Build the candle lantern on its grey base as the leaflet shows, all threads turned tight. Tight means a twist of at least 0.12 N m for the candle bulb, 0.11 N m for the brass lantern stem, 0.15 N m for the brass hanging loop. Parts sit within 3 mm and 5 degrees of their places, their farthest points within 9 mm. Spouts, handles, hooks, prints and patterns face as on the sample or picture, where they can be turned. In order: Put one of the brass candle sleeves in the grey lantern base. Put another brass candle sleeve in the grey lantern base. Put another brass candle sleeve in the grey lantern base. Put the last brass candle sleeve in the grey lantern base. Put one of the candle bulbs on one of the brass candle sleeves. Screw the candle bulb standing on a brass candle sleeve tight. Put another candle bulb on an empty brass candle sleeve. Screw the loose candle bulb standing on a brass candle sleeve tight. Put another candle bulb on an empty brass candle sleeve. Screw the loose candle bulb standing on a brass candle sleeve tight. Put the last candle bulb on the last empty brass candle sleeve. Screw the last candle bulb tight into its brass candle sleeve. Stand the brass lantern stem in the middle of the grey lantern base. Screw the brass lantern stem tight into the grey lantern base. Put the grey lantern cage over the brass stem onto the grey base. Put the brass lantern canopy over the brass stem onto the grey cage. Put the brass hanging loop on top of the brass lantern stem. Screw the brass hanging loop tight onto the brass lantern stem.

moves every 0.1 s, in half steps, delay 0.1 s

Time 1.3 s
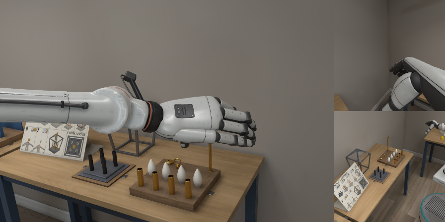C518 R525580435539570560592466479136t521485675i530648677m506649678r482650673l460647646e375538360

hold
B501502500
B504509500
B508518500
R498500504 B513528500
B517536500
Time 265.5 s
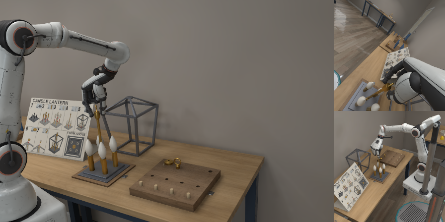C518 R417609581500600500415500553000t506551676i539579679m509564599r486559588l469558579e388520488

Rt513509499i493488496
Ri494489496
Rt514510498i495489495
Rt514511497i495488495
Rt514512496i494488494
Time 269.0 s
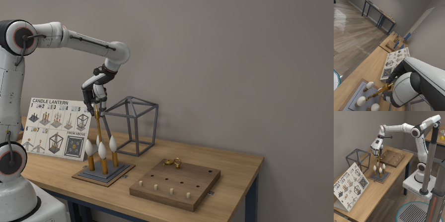C518 R417609581500600500415500553014t520541677i525588679m510564599r486559588l469558579e388520488

Rt489509499i510492499
Rt499511499i502490498
Rt508513498i495487496
Rt512515498i493485496
Rt513509499i494489497
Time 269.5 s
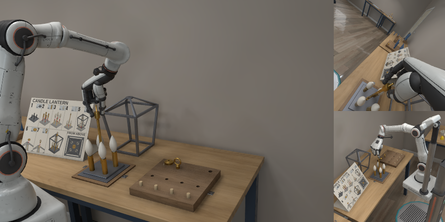C518 R417609581500600500415500553000t507552676i537578678m509564599r486559588l469558579e388520488

Rt513509499
Rt514509498i494489495
Rt514511497i494489495
Rt514512496i493488494
Rt514513495i493487494
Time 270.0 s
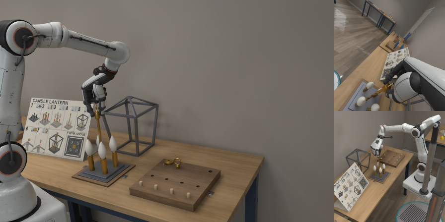C518 R417609581500600500415500553002t511549677i534580679m509564599r486559588l469558579e388520488

Rt514514495i494486494
Rt513516495i496485495
Ri498484495
Rt503499500i497501500
Rt501496499i499504499
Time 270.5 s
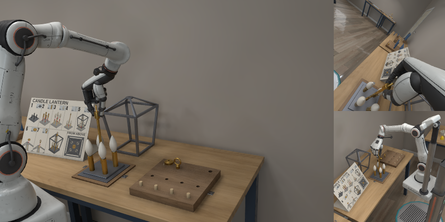C518 R417609581500600500415499553008t522545677i523584679m509564599r486559588l469558579e388520488

Rt500496499
Rt496497500i505502500
Rt489501500i511499500
Rt484506500i515495500
Rt486508500i513492500
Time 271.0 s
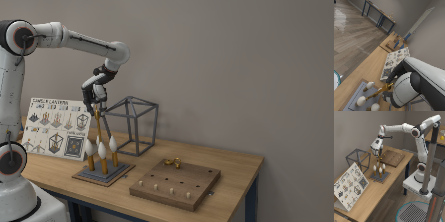C518 R417609581500600500415500553014t518541677i528588679m509564599r486559588l469558579e388520488

Rt494509500i505491500
Rt505512499i497488498
Rt511515498i492485495
Rt513510499i493488496
Rt513509499i494489496
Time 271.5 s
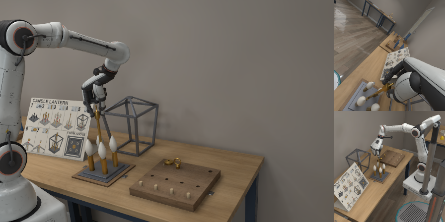C518 R417609581500600500415500553000t507552676i537578679m509564599r486559588l469558579e388520488

Rt514509498
Ri494488495
Rt513512496i493488494
Rt514513496i493487494
Rt514514495i495486494
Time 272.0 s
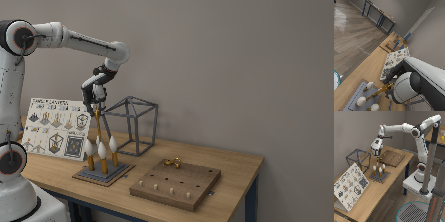C518 R417609581500600500415500553003t512548677i532581679m509564599r486559588l469558579e388520488

Rt513515495i496485494
Ri497484494
Rt504500499i496500499
Rt501497500i498502500
Rt501496500i500504500
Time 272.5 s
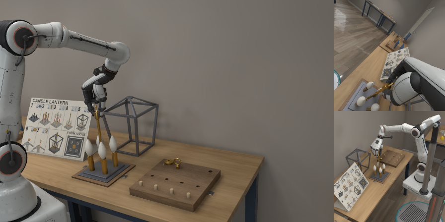C518 R417609581500600500415500553008t522545677i523585679m510564599r486559588l469558579e388520488

Rt498497500i503503500
Rt491499500i508500500
Rt485504500i513496500
Rt484508500i514493500
Rt491509499i509492499
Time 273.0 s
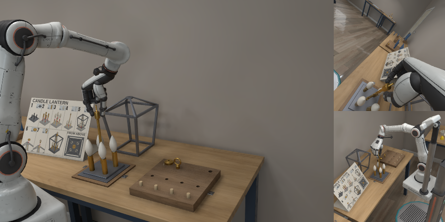C518 R417609581500600500415500553012t514542677i531587679m509564599r486559588l469558579e388520488

Rt501511499i501490498
Rt509514498i494486496
Rt512514498i493485496
Rt513509499i494489497
Ri494489496
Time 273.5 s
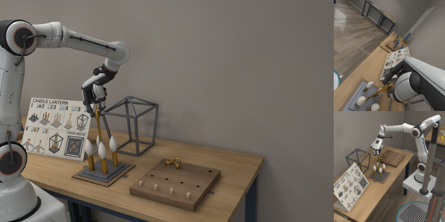C518 R417609581500600500415500553000t507552676i537578678m509564599r486559588l469558579e388520488

Rt514510498i494489495
Rt514511496i494488494
Rt514512495i493488494
Rt514513495i493487494
Rt514515495i494486494
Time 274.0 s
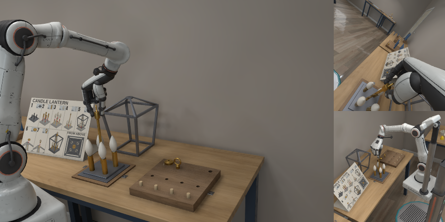C518 R417609581499600500415500553005t514547676i530582679m509564599r486559588l469558579e388520488

hold
Rt510517495i499484495
Rt502499500i498501500
Rt501496500i499504500
Rt499495500i501504500
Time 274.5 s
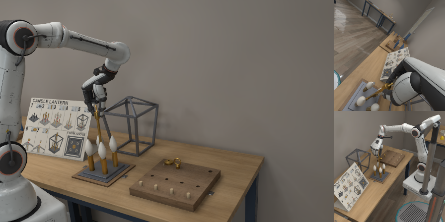C518 R417609581500600500415500553008t523545677i523585679m510564599r486559588l469558579e388520488

Rt494498500i506502500
Rt487502500i512498500
Rt484507500i515494500
Rt488509499i511492499
Rt497510499i503491499
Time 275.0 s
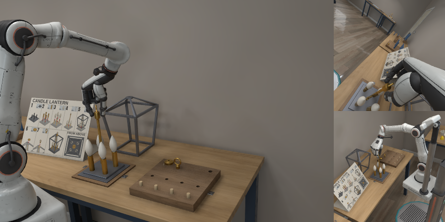C518 R417609581500600500415500553008t508545677i537584679m509564599r486559588l469558579e388520488

Rt506512498i496487497
Rt512514498i493485496
Rt513509499i494488496
Rt513509499i494489496
Rt513510498i494489495
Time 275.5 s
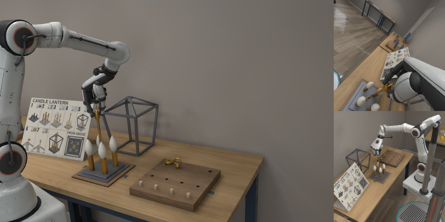C518 R417609581500600500415500553000t508551676i537578679m509564599r486559588l469558579e388520488

Rt513511497i493488495
Rt514512496i493488494
Rt514513495i493487494
Rt514514495i495486494
Rt513516495i496485495
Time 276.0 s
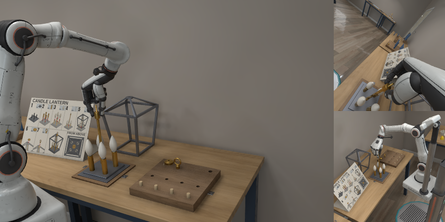C518 R417609581500600500415500553005t514547677i529583679m509564599r486559588l469558579e388520488

hold
Rt503500500i497500500
Rt501496500i499503500
Rt500495499i500504499
R500500496t497497499i504503499
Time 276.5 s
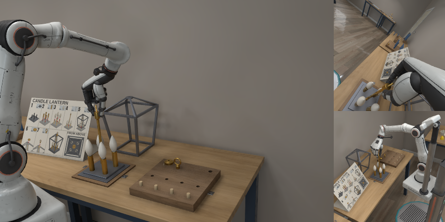C518 R417609581500600500415500553011t522543677i522587679m510564599r486559588l469558579e388520488

Rt490500500i510500500
Rt485505500i514495500
Rt485508500i513492500
Rt493509500i507491500
Rt503512499i499489498
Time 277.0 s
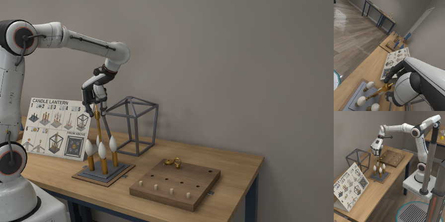C518 R417609581500600500415500553008t507545676i537584679m509564599r486559588l469558579e388520488

Rt510515498i493485496
Rt511514498i492485495
Rt513509499i494489496
Ri494489496
Rt513510497i494489495
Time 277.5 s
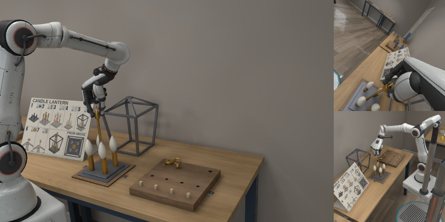C518 R417609581500600500415500553000t508552677i536578679m509564599r486559588l469558579e388520488

Rt514511496i494488494
Rt514512496i494487494
Rt514514495i494486494
Rt513515495i495485494
Ri496484494
